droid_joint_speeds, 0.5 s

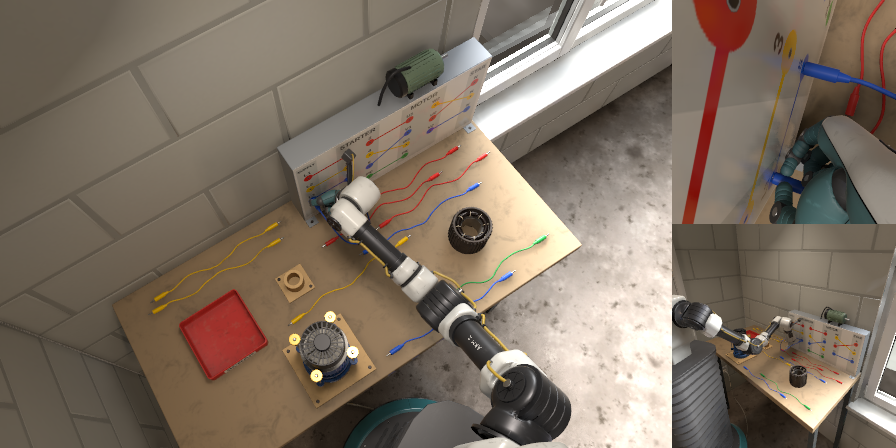R joints 35 24 70 26 -76 127, 638 -419 100, 77 44 -46, -18 -54 -82, 0, tips 17 37 106, 19 58 109, 6 45 63, -10 43 56, -22 41 51. Torso joints 422. Base. Camera 199 32 1418, 25 -30 -92, -84 -54 -5

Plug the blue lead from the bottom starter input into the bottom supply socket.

[-0.02, 0.00, 0.04, 0.00, -0.01, 0.02, 0.92, -0.010, -0.064, 0.042, -0.013, 0.064, 0.046, 0.000, 0.000, 0.000, 0.000, 0.000, 0.000, 0.000, 0.000, 0.000, 0.000, 0.000, 0.000, 0.000]
